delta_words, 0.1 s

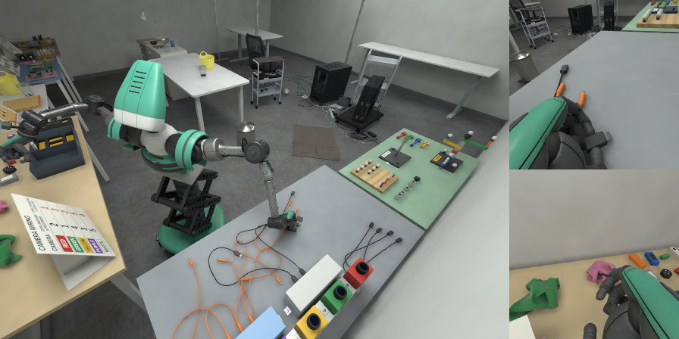R -1033 640 706, 2 87 -50, -100 0 -5, 21, tips 17 22 106, 17 72 107, 7 44 75, -10 40 66, -22 39 60. L 241 971 628, 50 86 -5, -15 2 -99, 8, tips 17 -30 107, 18 -62 108, 6 -44 74, -10 -40 66, -21 -39 60. Base. Camera 1748, 2 68 74, 100 -2 0

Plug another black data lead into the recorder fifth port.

R open 1t500500500i500500500m500500500r500500500l500500500 L right 0 close 4t500498500i501503500m500501500r500500500l500500500
